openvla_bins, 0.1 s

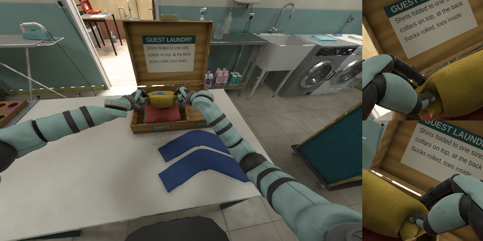R -28 -116 634, -53 28 80, -12 -96 26, 2, tips 15 35 103, 19 50 106, 8 50 106. L -172 -104 619, 36 20 91, 12 96 -26, 2, tips 15 -35 103, 18 -51 106, 1 -49 105. Base. Head -9 37. Camera 1314, 3 -67 -74

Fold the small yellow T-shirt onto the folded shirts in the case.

130 136 128 126 133 126 0 128 128 128 128 128 128 128 128 128 128 136 127 124 123 132 0 128 128 128 128 128 128 128 128 128 128 128 128 128 128
